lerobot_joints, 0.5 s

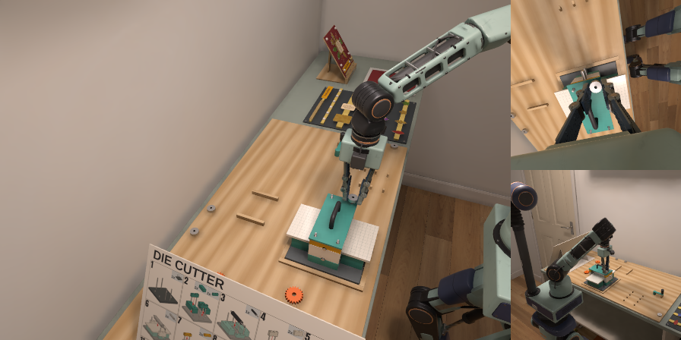R joints 67 47 83 122 -54 64 -47, 420 -27 978, 0 0 -100, -100 -1 0, 25. Torso joints 376. Base. Camera 338 681 1657, 35 -67 -65, -90 -43 -4
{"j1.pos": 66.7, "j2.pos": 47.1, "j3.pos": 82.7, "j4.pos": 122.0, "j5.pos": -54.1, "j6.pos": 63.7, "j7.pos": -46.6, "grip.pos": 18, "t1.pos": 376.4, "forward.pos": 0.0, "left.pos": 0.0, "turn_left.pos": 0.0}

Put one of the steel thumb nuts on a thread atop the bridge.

{"j1.pos": 65.8, "j2.pos": 47.5, "j3.pos": 81.2, "j4.pos": 122.5, "j5.pos": -55.1, "j6.pos": 62.6, "j7.pos": -45.9, "grip.pos": 0, "t1.pos": 376.3, "forward.pos": 0.0, "left.pos": -0.1, "turn_left.pos": 0.0}
